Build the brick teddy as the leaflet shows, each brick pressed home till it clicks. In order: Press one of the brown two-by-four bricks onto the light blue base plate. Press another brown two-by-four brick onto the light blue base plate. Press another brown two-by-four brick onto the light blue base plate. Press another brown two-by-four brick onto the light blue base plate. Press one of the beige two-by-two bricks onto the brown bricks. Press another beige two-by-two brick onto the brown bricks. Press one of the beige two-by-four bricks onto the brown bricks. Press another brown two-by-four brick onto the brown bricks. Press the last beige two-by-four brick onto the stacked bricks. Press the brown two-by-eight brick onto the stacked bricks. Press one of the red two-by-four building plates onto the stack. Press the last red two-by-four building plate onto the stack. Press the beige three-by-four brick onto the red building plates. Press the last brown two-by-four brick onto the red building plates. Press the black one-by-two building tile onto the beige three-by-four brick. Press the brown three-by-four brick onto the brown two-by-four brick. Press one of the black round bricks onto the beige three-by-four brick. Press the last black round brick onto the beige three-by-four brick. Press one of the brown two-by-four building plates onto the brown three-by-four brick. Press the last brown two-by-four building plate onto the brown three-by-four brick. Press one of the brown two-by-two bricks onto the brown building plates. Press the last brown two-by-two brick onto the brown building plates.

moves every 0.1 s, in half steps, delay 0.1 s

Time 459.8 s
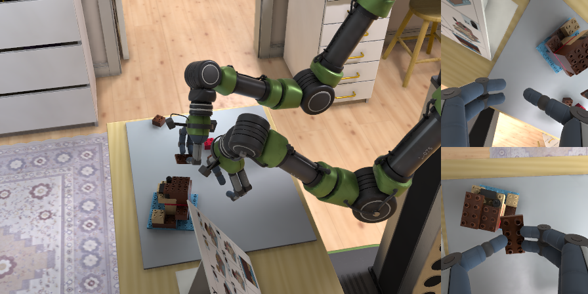C543 R481760515477597497486500599018t500482630i512517631m488517631e567739562 L510753482500600499437501578024t500521630i512480631m488480631e594743469

R471522452497542460500
R487546478504522467500
R495544491504508476500
R502528499
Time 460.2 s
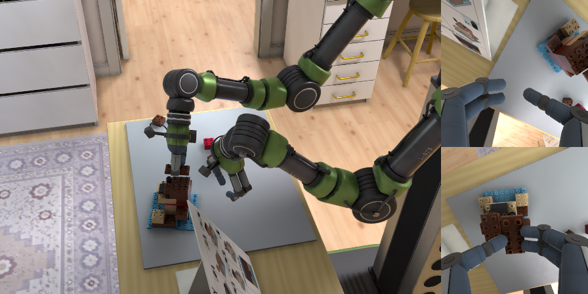C543 R477765509497600499506501600018t500482630i512517631m488517631e558732557 L510753482500600499437501578024t500521630i512480631m488480631e594743469

R503514501501500495500
hold
hold
hold
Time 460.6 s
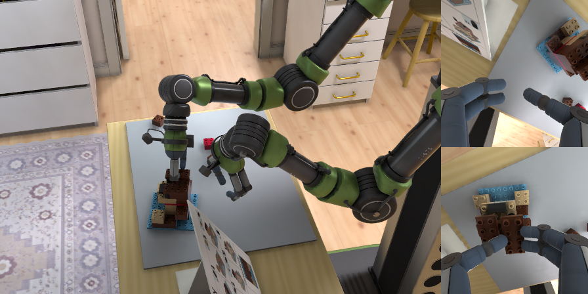C543 R478767509500600500506500600018t500482630i512517631m488517631e557732557 L510753482500600499437501578024t500521630i512480631m488480631e594743469

R503500493501500502500
R502502487502500503500
R502504485
R501504490
R501504495
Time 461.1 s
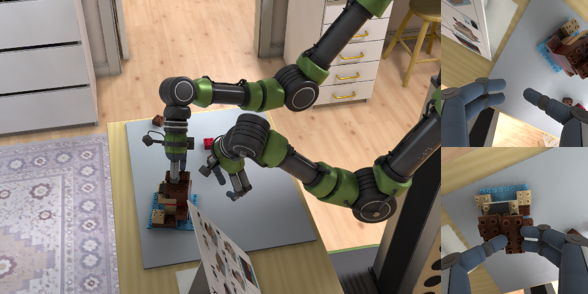C543 R477767507498600501506499600018t500482630i512517631m488517631e557732556 L510753482500600499437501578024t500521630i512480631m488480631e594743469

R502506499
R503506501
R503506501
R503510501
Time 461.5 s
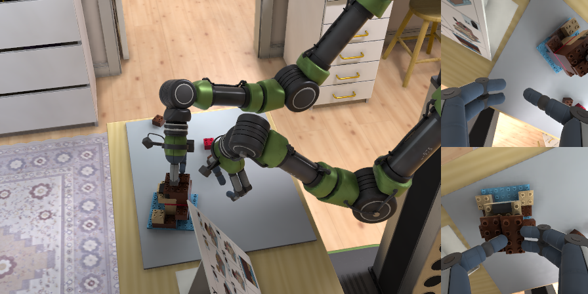C543 R477769506498600501506499600018t500482630i512517631m488517631e558732556 L510753482500600499437501578024t500521630i512480631m488480631e594743469

R503514501502500499500
R503520501507500500500
R502528499513500499500
R502534499518500499500
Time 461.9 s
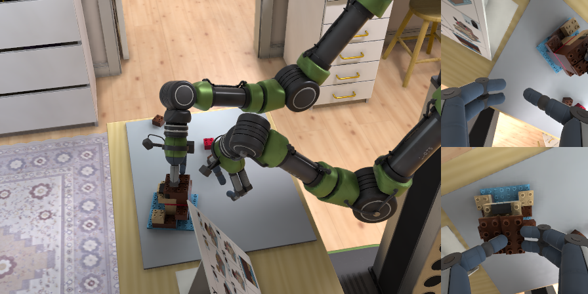C543 R477769506498600503506497600018t500482629i512517631m488517630e557731555 L511753482500600499437501578024t500521630i512480631m488480631e594743469

R502538499521500496500
R502540499528500497500
R501540502533500496500
R503536505517500497500
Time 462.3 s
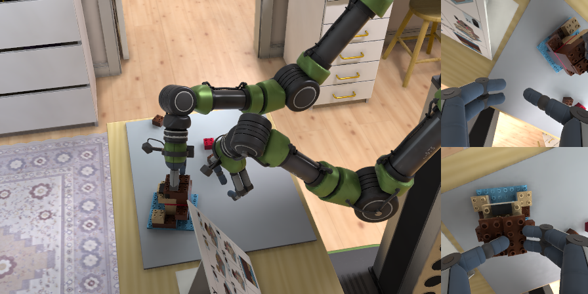C543 R477770505498599514506486599018t500485624i512521632m488521632e555728551 L511753482500600499437501578024t500521630i512480631m488480631e594743469

R503534510492500498500t500508499i500485493m500486494
R503534512469500500500
R504532514462498499500
R503524512472500500500
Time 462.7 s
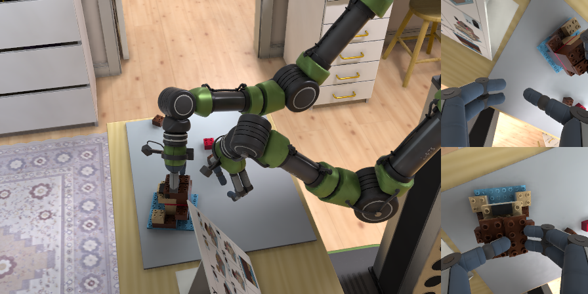C543 R477770505498600508506492599019t500485625i512521631m488521631e557731554 L511753482500600499437501578024t500521630i512480631m488480631e594743469

R503516510487500498500
R503508505499500498500
R502504503505500497500
R502502503
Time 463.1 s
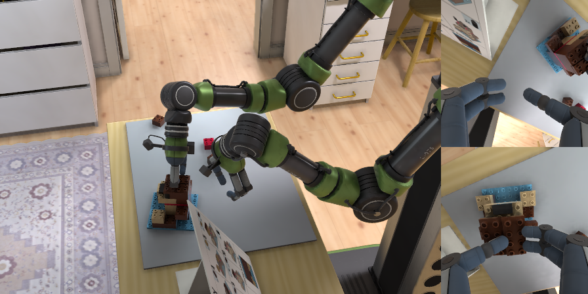C543 R477770506498600499506501600019t500483627i512518631m488518630e558732556 L510753482500600499437501578024t500521630i512480631m488480631e594743469

hold
hold
hold
hold
R502506503503500501500
